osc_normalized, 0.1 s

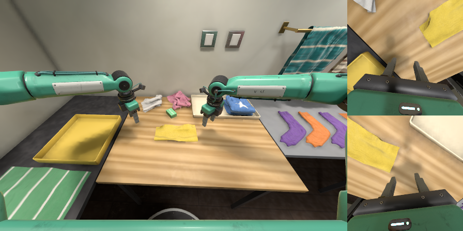R 565 -185 888, 0 -1 -100, 60 -80 1, 53. L 577 210 904, 1 0 -100, -75 -66 -1, 50. Base. Head 0 43. Camera 138 0 1334, 73 0 -69, 0 -100 0

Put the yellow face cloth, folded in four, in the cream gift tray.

[0.001, 0.121, -0.028, -0.001, 0.001, -0.087, 0.04, 0.000, 0.000, 0.000, 0.000, 0.000, 0.000, 0.10, 0.000, 0.000, 0.000, 0.000, 0.000]
